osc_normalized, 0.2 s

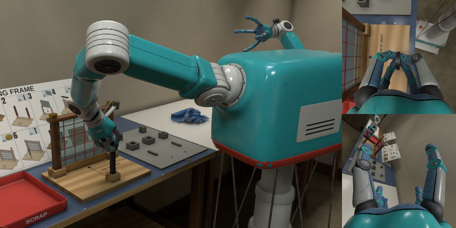R 496 -288 451, 10 99 -7, 99 -10 7, 126, tips 0 -73 123, 72 0 123, 0 72 123, -72 0 123. L 306 440 133, 21 -53 -82, -52 -77 37, 6, tips 0 8 122, 12 0 122, 0 -12 123, -9 0 122. Base. Camera -737 916 599, 79 -53 -30, -55 -84 4

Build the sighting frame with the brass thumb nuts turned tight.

[0.000, 0.000, 0.000, 0.000, 0.000, 0.000, -1.00, 0.000, 0.000, 0.000, 0.000, 0.000, 0.000, 0.000, 0.000, 0.000, 0.000, 0.000, 0.000, -0.002, -0.005, -0.036, 0.000, 0.000, 0.000, 1.00, 0.000, 0.006, 0.006, 0.000, 0.000, 0.006, 0.000, 0.000, 0.000, 0.000, 0.000, 0.006, 0.000, 0.000, 0.000]
